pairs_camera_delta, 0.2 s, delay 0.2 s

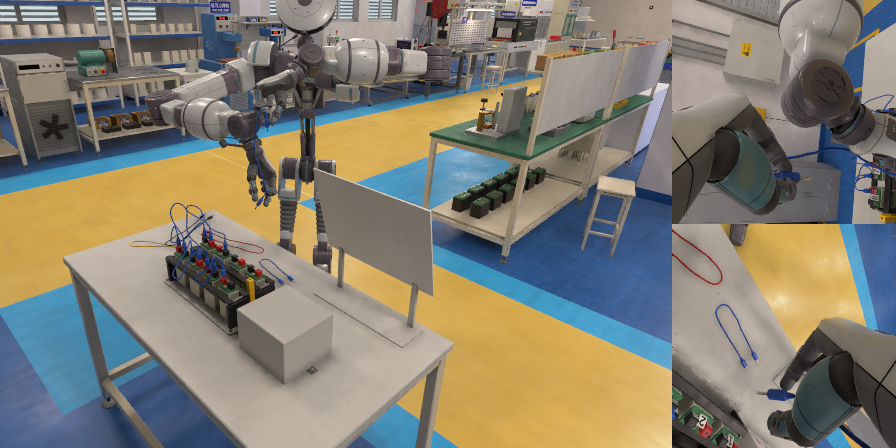R -252 -84 1561, 1 94 -34, 58 27 77, 17, tips 21 32 153, 23 84 155, 9 55 93. L -217 -329 1459, -7 96 -27, 98 11 15, 0, tips 21 -43 153, 25 -70 155, 9 -56 78. Base. Camera 920, 3 -90 -44

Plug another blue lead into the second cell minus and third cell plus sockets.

R: position x=+0 y=+1 z=+0 rotation rx=-0.1 ry=+0.1 rz=+0.0 grip=-1 thumb thumb_x=+0 thumb_y=+0 thumb_z=+0 index index_x=+0 index_y=+0 index_z=+0 middle middle_x=+0 middle_y=+0 middle_z=+0 | L: position x=+0 y=+0 z=+0 grip=+1 thumb thumb_x=+2 thumb_y=-12 thumb_z=-3 index index_x=+2 index_y=+12 index_z=-4 middle middle_x=+0 middle_y=+0 middle_z=+0 | base forward=+0 left=+0 turn_left=+0.0
